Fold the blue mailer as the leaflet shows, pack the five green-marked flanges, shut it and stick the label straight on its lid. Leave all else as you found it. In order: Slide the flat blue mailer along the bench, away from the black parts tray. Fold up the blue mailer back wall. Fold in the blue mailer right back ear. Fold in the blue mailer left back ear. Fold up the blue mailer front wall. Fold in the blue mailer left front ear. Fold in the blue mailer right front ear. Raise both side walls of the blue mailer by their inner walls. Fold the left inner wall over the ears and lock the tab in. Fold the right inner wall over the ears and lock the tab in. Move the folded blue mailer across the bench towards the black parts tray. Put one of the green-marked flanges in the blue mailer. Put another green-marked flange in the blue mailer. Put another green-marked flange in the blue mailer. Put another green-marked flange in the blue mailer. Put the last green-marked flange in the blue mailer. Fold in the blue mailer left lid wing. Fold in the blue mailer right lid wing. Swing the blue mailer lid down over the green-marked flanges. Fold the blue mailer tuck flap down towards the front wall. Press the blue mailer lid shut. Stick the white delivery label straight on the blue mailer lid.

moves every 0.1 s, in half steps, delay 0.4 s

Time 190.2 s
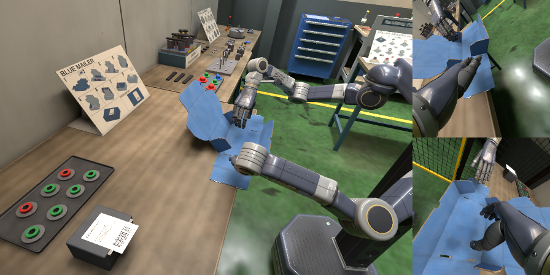C537 R553633463506600497453500412073t515503624i521591626m504591625r488591622l473592608e624618510 L542646385500600500486500401029t555396574i527357597m504347602r483355598l461380588e603612331

R501500499 L503498497
R500500494500498500500 L505498493 B500500497
R499500487500496500500 L505498487500498500500 B500500494
R497498481500496500500 L506500483500496500500 B500500492
R494498479500496500500 L508500476500494500500 B500500489
R493498474500496500500 L508500471500494500500 B501500486
R493500469500494500500 L508498468500494500500 B501500484
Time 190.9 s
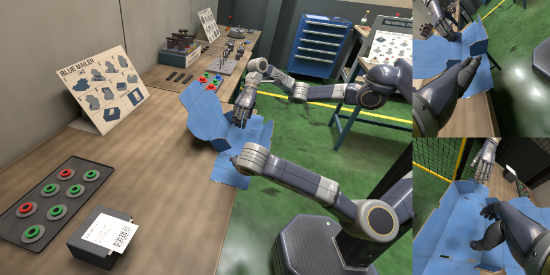C537 R553633463506600497453500412073t515503624i521591626m504591625r488591622l473592608e624618509 L542645384500600500486500401029t555396574i527357597m504347602r483355598l461380588e603612330

R489500464501492501500 L509498462500494500500 B501500482
R489500461501492501500 L512500459500492500500e515504469 B500500481
R490498460499492501500 L513500458500492500500 B500500479
R490498457499492501500 L513498455500492500500 B501500478
R489498459500492500500 L512498454500492500500 B501501478
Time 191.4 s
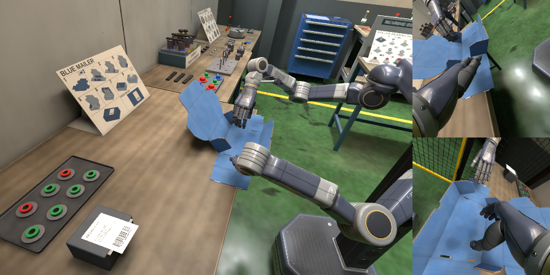C537 R553633463507600497453500412073t515503624i521591626m504591625r488591622l473592608e624616509 L542645385500600500486500401029t555396574i527357597m504347602r483355598l461380588e602615329

R486500458500492500500 L509500454500492500500 B501501478
R488500457500492500500 L510500455500490500500 B501500477
R489498459500490500500e478484476 L512498457500490500500 B501500478
R489498461500492500500 L512498459500492500500 B500500479
R490498463500492500500 L510498461500494500500 B500500481
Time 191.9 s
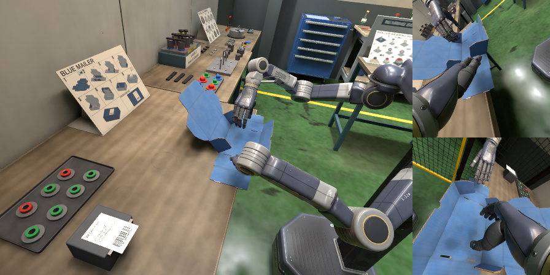C537 R553633463506600497453500412073t515503624i521591626m504591625r488591622l473592608e626614508 L542645385500600500486500401029t555396574i527357597m504347602r483355598l461380588e601617328

R493500466499492501500 L510500464500494500500 B500500482
R493500469499494501500 L508500468500494500500 B501500484
R493500474500496500500 L508498473500494500500 B501500486
R495498480501496501500 L507498478e508496485 B500500489
R498498486 L506500483500498500500 B500500491
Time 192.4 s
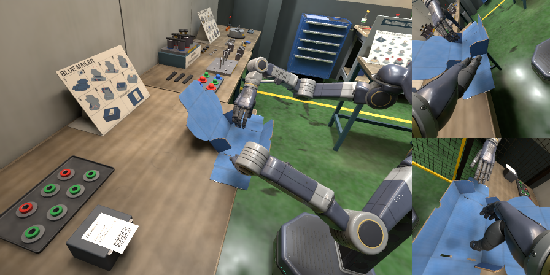C537 R553633463507600497453501412073t515503624i521591626m504591625r488591622l473592608e628611507 L542645385500600500486500401029t555396574i527357597m504347602r483355598l461380588e599620328

R499498490500498500500 L506498489500498500500 B500500494
hold
R501498499 L501498499
hold
hold
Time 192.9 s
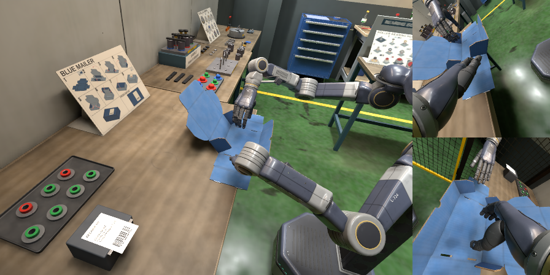C537 R553633463506600497452500412073t515503624i521591626m504591625r488591622l473592608e629610506 L542646385500600501485501401029t555396574i527357597m504347602r483355598l461380588e599621327

hold
Li500500501l499499498
Lt512509506i499505507m500503503r500501500
Lt523535522i497513514m500514512r501506506l500499499
Lt512565539i495528522m500524517r502515514l503503503
Lt476586544i496528519m500536518r504526518l507506507
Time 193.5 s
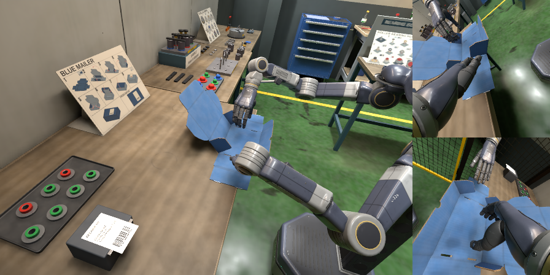C537 R553633463506600497452500412073t515503624i521591626m504591625r488591622l473592608e629610506 L542646385500600501485501401029t555396574i527357597m504347602r483355598l461380588e598621327

Lt446581528m500532511r504530517l510514512
Lt452553511i499511505l507510508
Lt469527499m500509502r501511504
Lt487511498l501503502
Rt501500500i500501500 Lt492505498l501501501
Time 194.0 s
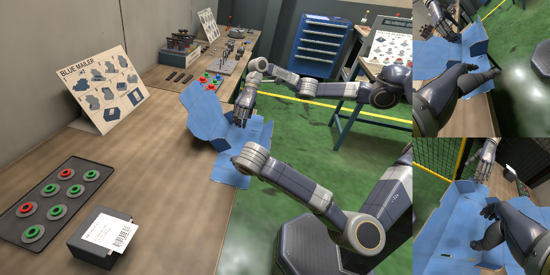C537 R553633463506600497452500412073t515503624i521591626m504591625r488591622l473592608e629610506 L542646385500600501485501401064t570457614i522383619m504373620r485371612l464384593e598621327

Rt519505501i501509498m500505500r500501500 Lt496502499
Rt545533494i502529490m500519500r499511499l498504499
Rt555560477i504539482m500544491r497530493l495512494
Rt535577460i504538477m501551480r496539486l490523485
Rt496572455i503523482r496534483l490526480
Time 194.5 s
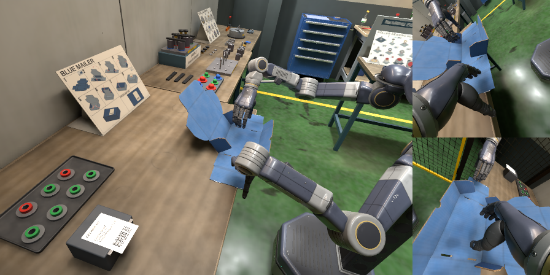C537 R553633463506600497452500412073t515503624i521591626m504591625r488591622l473592608e629610506 L542646385500600501485501401096t517511623i521394624m504394626r488393621l472398603e598621327

Rt482544471i502511490m500518486r497524483l492519484
Rt482520487i501505494m500508493l496509491
Rt492506497r499506494l498504496
R506498503t496503499m500501498l499502497 L504498504t500490501i500505501m500505499r500506500l500503502
R518498511499502501500t498501500m500502498l500502497 L505492520i500512501m500512499r500513500l501509505
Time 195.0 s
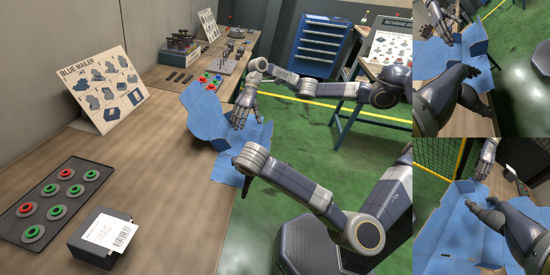C537 R553633463506600497452500412044t575583587i526638602m504646609r484631609l464612597e629610506 L542646385500600501485501401096t515512623i521394624m504394626r488393621l472395602e598621327

R536500521500504503500m500501499r500501499 L507484543499500499500t500491501i500513501r500513500
R561502542498508504500m500499500 L508472574499500496500t500493500i500504500m499505500r500506500l501508504
R581502556497510506500m500499501 L510464599t500497501i500501500r500504500l500503501
R595502565497512506500 L512462614499500496500t500491501i500502500m500503500l500503501e461470561
R601500568497512506500 L511460618499498496500t500498500m500504500e459462568
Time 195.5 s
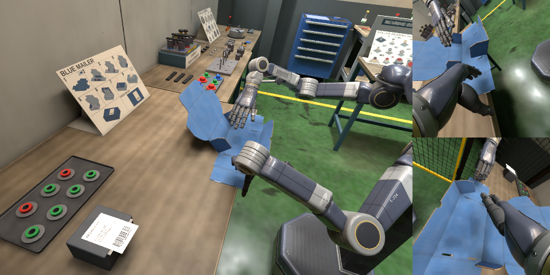C537 R555633465506600496451500413030t555604575i527643596m504654601r482644598l461620589e632612509 L542645388500600501485501401085t515503624i521404626m505402625r488402621l472401605e597621330

R602500566497512506500e596544539 L511462618499498496500t500494500m500502500e464464576
R601502565498512504500e598542529 L512470617t500487499i500506500m500503500l499497499e470468582
R599510561500510503500e594542517 L514492612500500497500t500502500i500501500m500501501e480478581
R597518552500506503500 L513518605i500499500e488492576
R593536536503500500500 L510544591
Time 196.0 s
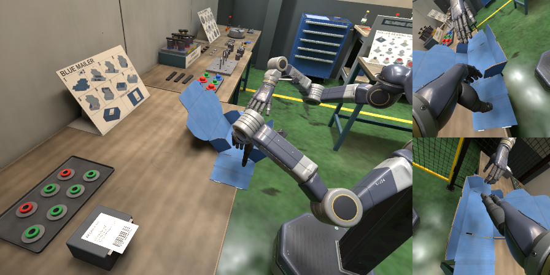C537 R576634479500600495444495417030t555604575i527643596m504654601r482645597l461620589e651624520 L544636413504600499486500401072t515495625i521408626m504407625r488408621l473410609e589614342

R591556522504496496500 L507564572
R583572510506492495500e579544473 L501572548
R572580501507490493500e577532475 L499566528
R550580501506490495500e556530470 L498554513
R525574501504494496500e532530467 L498542504
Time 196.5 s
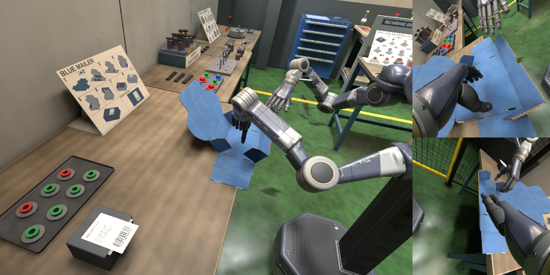C537 R602638494495600495438493422030t555604575i527643596m504654602r482645597l461620589e677637523 L547637443507600498486499401072t515496625i521410626m504409626r488408621l473409609e584610363

R504558502e512520478 L500532500
R493538501501498499500e500510489 L500528497m500499500
R493518501 L500530494
L500534494
Lt500499500m500496501
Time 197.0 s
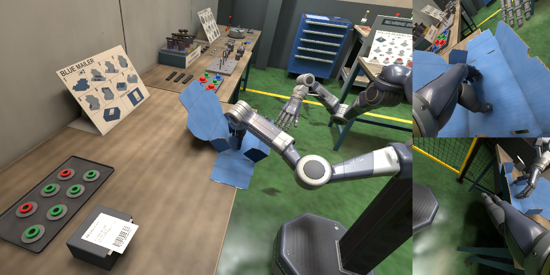C537 R618659496499600499444499417030t555604575i527643596m504654602r482645597l461620589e695648514 L547653452507600499486500401072t515497625i521409626m504410625r488408621l473409609e586616370

hold
Lm499494502
Lt500497500
Lm499493503
hold
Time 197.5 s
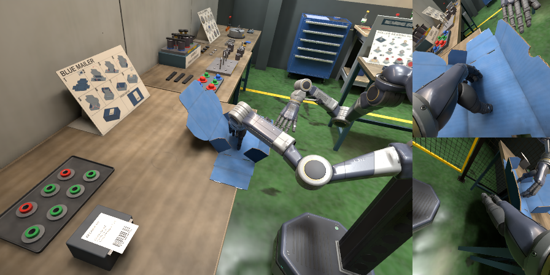C537 R617664496500600500444500417030t555604575i527643596m504654602r482645597l461620589e695649513 L547654453505600500486501401073t515499624i521409626m504412624r488408621l473409609e586617370

R494500500 Lt500497501m499492503
Lt500497501m499492503
Lt500497501m499492503
Lt500497501m499491503
hold
Lm499490503
R491496502 Lm499490502
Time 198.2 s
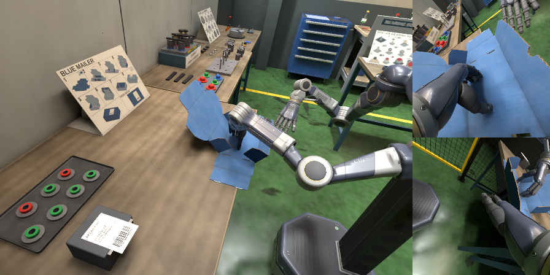C537 R617664496500600500444500417030t555604575i527643596m504654602r482645597l461620589e695649513 L547654452505600501486501401072t515498624i521409626m504411625r488408621l473409609e586617370

R479490506
R463484513500502500500 Lm498489502
R445476520 Lt499497500
R431470523
R424466521500498500500l499502497 Lm498488502
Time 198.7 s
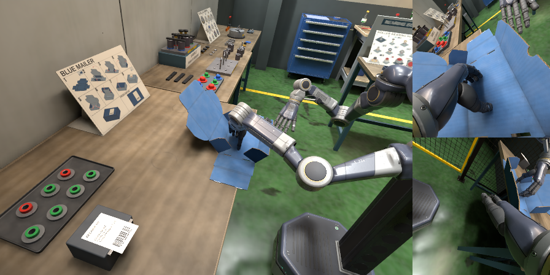C537 R616664497499600500444500417030t555604575i527643596m504654602r482645597l461620589e694649513 L547654452505600501486502401072t515497625i521409626m504411625r488408621l473409608e586617370

R421464518500494500500 Lt500498500m498488501
R422466512500488500500l498503496e424442527
R422472498497480503500e424446515 Lm498487501
R426482481493474504500m498502498l499503497
R442496472488476505500
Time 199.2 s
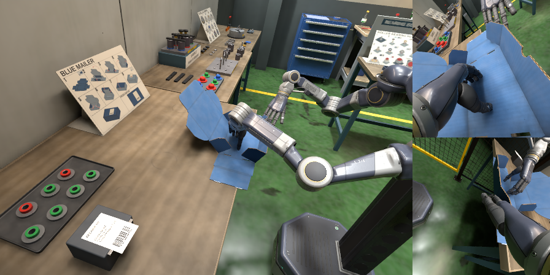C537 R599656502500600500445500417030t555604575i527643596m504654602r483644598l461620589e680640522 L547654452505600501486502401072t515497625i521409626m504411626r488408621l473409608e586617369

R463510469487480507500m499502498l500502497
R483520472488484505500m500500499l500502498 Lt499498500m498486501
R499522479491490505500m500501499l500500499
R509522483493492504500m501500500
R512522486494494503500i501501500l500499501 Lt499499500m498486501
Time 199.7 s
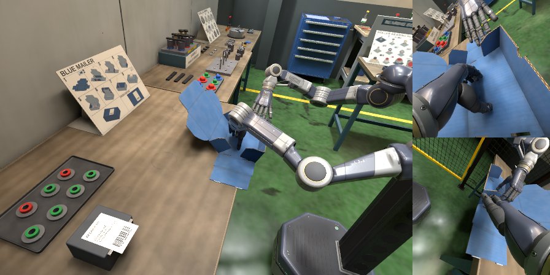C537 R581651497497600492464491407029t555604575i526642597m504654602r482645597l460623586e659628523 L547654452505600501486502401072t515497624i521409626m504410625r488408621l473409608e586617369

R512520489494496500500m501500500
R509516492496496501500i501499502
R503510494m499500500 Lm498486501
Rm499500500
Ri501498502 Lt499500500m498485501
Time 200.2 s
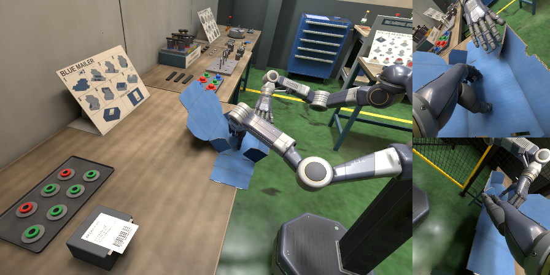C537 R582656492495599485471484406030t555604575i526644596m505654602r482645597l460623585e660632521 L547654452505600501486502401072t515496624i521409626m504410625r488408621l473409608e586617369

R500502503501500499500
R500496508503502497500i501499501
R498488518507506496500i501500500
R497478530513510496500
R497468538517512495500i501500500 Lt499501501
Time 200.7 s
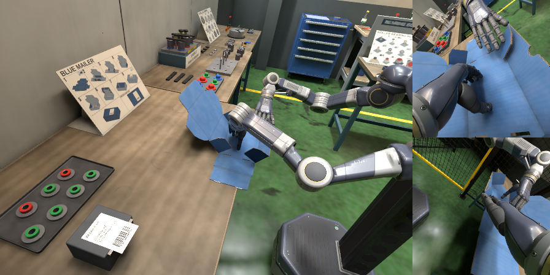C537 R583657491494598483473482406030t555604575i527644597m504654601r482645597l460623585e661634520 L547654452505600501486502401072t515496624i521409626m504410625r488408621l473409608e586617369

R498466545516514494500e500462524 L500530497
R499468552513514493500 L500522497m498486501
R503474560510514496500i499500500 L500500494
R510478564506512497500 L500472492t499501500m499493501
R512484557503510500500 L506438489t500495500i500502500m501506499
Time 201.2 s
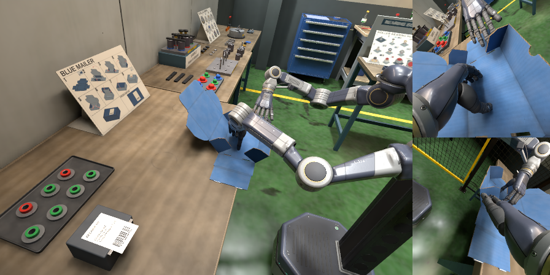C537 R583651499497600494464493407030t555604575i527643597m504654601r482645597l460623585e661630523 L547654452505600501486502401073t515497624i521409626m504408625r488408621l473409608e586617369

R513488540501508501500 L511406482t501485500i500507500m502514499e486454488
R511492520 L509412478t502474498i499513500m501514499
L505438482t502476497i500513500m500510499
L503468489t500514500i500493500m500498500
L500488494t499523501
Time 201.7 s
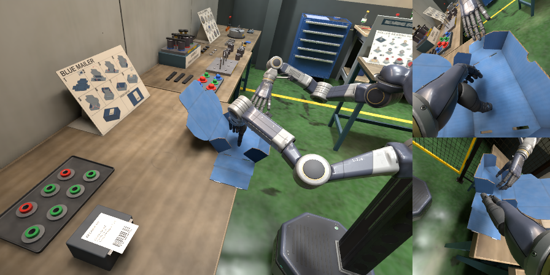C537 R585646516500600500453500412030t555604575i527643597m504654601r482645597l460623585e664623528 L547642450507600499486500401067t515492625i521412626m504407625r488408621l473409608e584612368

hold
hold
hold
L503500497
hold
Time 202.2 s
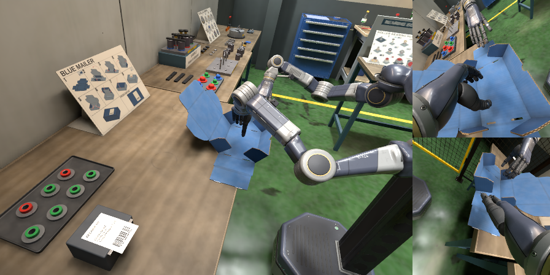C537 R585645517500600500453500412030t555604575i527643597m504654601r482645597l460623585e664622528 L548633447507600499486500401067t515493625i521411626m504410625r488408621l473409608e583607366

R504500496
hold
hold
hold
Rt501500500
Rt513490505i499495506m500497503r500499501
